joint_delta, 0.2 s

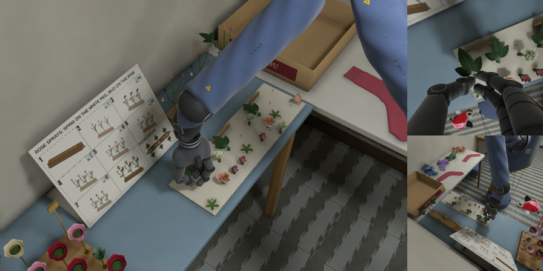R joints -18 130 -25 110 -36 24 -70, 510 -733 79, -4 4 -100, -99 -14 3, 0, tips 0 -11 177, 15 12 178, -15 8 178. Torso joints 622. Base. Camera 730 -60 1183, -22 -58 -78, -94 35 0

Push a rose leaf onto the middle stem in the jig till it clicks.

R530489477493486508556500t500502499i500497499m500499500 B500500500
